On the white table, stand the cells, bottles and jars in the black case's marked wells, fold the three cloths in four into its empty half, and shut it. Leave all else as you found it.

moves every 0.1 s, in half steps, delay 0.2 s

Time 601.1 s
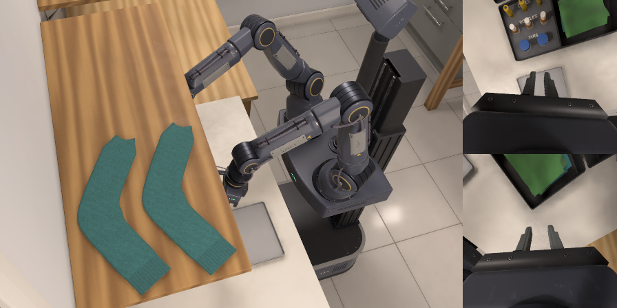C556 R465827490493600494403494522036e528750544 L499821424469594485509519598020e586737458

R516494535499512496500 L451468502485528514500
R518494535497512495500 L451468501485528514500
R518496535499512496500 L450470498485526514500
R516496533499512496505 L448474499483524513500e477508505
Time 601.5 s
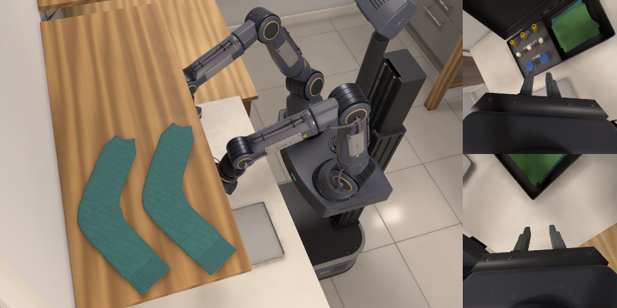C556 R468826498496600494405498532039e532747548 L488814424456588483526531591024e584737456

R518498527501512498500 L444476498479522512500e472510514
R518498527501512498503 L442478497475520513503e470510513
R519498525501512498500 L442478495475518513500
R519500525503512499500 L442478495475516513500
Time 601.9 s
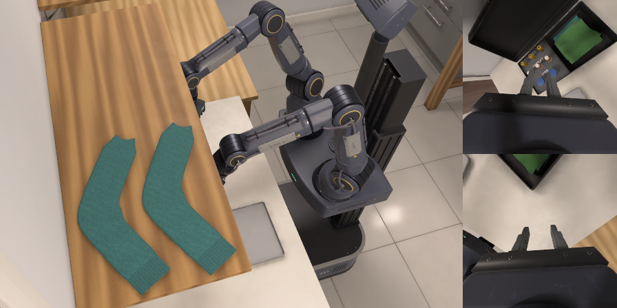C556 R472826504497600494408500540047e535745553 L475809423445581479538546580024e579739458

R521500526502512501500 L441478495472518514500
R521498526500512500505 L442478497472518514500
R519498525501512498500 L444476496475518513500
R519498525503512499500 L444476498475518513500
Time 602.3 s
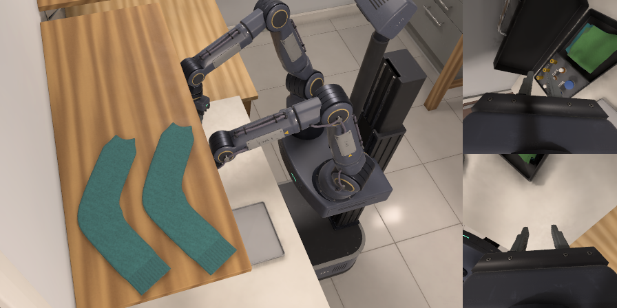C556 R476826510497600494413500549052e539742556 L462805422435571472543564563027e572742460

R519498525502512501500 L444478496475518513500
R519498525500512500505 L442478497474518514500
R519498525501512498500 L444478498474518514500
R519500525503512499503 L443478500475518513500
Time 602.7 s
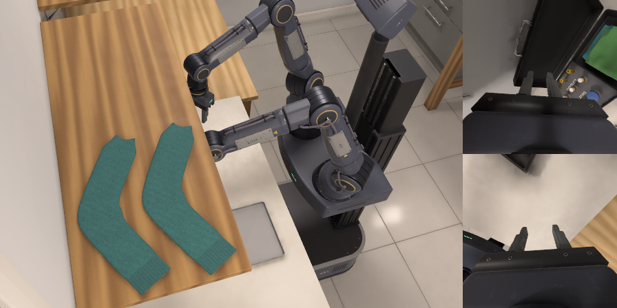C556 R479826516497600495417500556057e543741560 L449800422425559469544579544027e565746460

R521498526503512499500 L444478498475518513500
R523500527501512498505 L444482496475518513500
R528500530503516499500 L446494492482512511500
R531502534503520499504 L449508489490506505500
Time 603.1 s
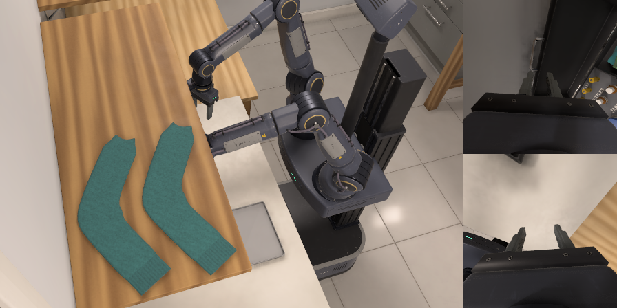C556 R483826521498600497423501564065e547740564 L436796421416546470541589522027e558750458

R532502532503520497500 L458516488
R530504529503518497500 L464518488
R526502523503514497500 L473516491
R518500515501510498500 L483510494
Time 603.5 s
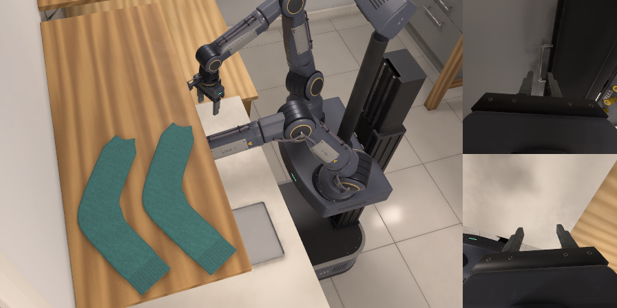C556 R489827528499600499433500574069e552739569 L426798419414541471539591514027e550758455

R512500508 L493504496
hold
hold
hold
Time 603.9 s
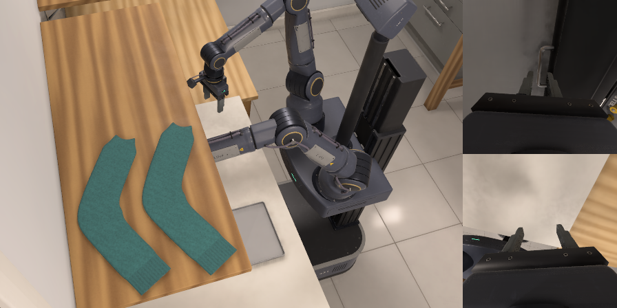C556 R492827531500600499437501578069e554739571 L422800418414541471539591514027e547760454

hold
hold
R501498498
R501498496
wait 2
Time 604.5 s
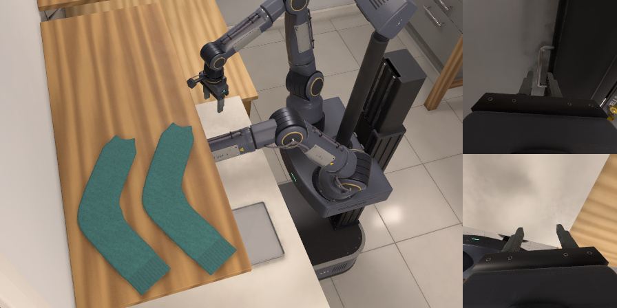C556 R492827531500600499437501578069e554739570 L422800418414541471539591514027e547760454

hold
L500500500500500500497
L494500498500500500497
L492502497
L492502497499500502497
L492502497
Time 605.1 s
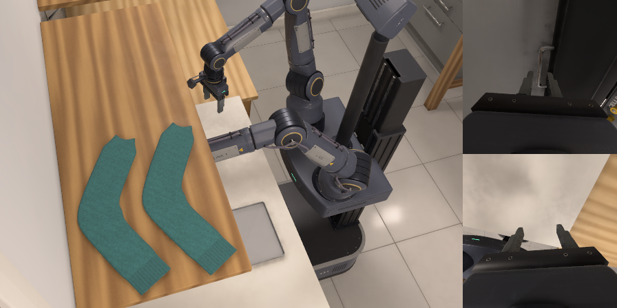C556 R492827530500600499437501578069e553739570 L421801417414541471539591514024e546761453

L492502497
L492502499
L492502497
L492502497
